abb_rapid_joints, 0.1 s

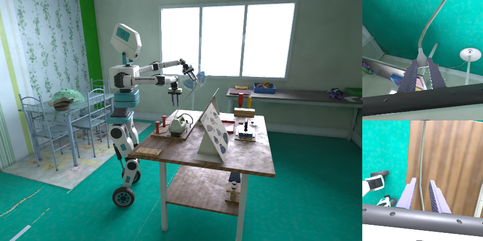R joints 89 -10 -97 62 -88 74 1, 477 151 112, 6 15 -99, 94 -33 0, 34. L joints 101 51 -93 47 -106 63 -104, 694 589 298, 56 31 -77, -82 31 -47, 26. Torso joints 385. Base. Camera 479 -2008 679, 2 95 -32, 100 -2 0
T_ROB_R: MoveAbsJ [88.8,-10.4,-96.9,61.6,-88.2,74.2,1.3], vmax, fine, tool0;
T_ROB_R: g_MoveTo 33.7;
T_ROB_L: MoveAbsJ [101.2,51.0,-92.7,47.2,-106.3,63.5,-104.5], vmax, fine, tool0;
T_ROB_L: g_MoveTo 26.2;
Set_torso [385.1];
Set_base [0.0,0.0,0.0];

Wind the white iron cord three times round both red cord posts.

T_ROB_R: MoveAbsJ [88.1,-10.4,-97.4,61.7,-88.6,73.6,1.2], vmax, fine, tool0;
T_ROB_L: MoveAbsJ [101.2,51.1,-92.7,47.3,-106.5,63.5,-104.4], vmax, fine, tool0;
T_ROB_L: g_MoveTo 16.6;
Set_base [0.0,0.1,0.0];
